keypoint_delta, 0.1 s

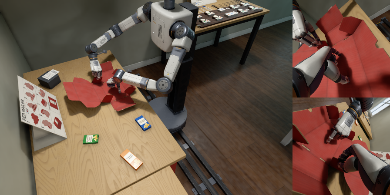R -389 966 1192, -17 98 -9, 51 0 -86, 0, tips 14 40 124, 22 53 125, 6 52 124, -10 42 56, -22 42 51. L -253 1025 1126, -1 100 0, 68 0 -73, 59, tips 15 3 124, 16 -97 125, 6 -44 73, -10 -40 65, -22 -39 58. Base. Camera 1041, -1 71 71, 100 1 0

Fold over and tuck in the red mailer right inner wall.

R522514514491498492491498493t504525488i498488494m499488493r499501500l500500500 L502513496497500504503500497t500497501i499503500m500500499r500500500l501500499 B500500500
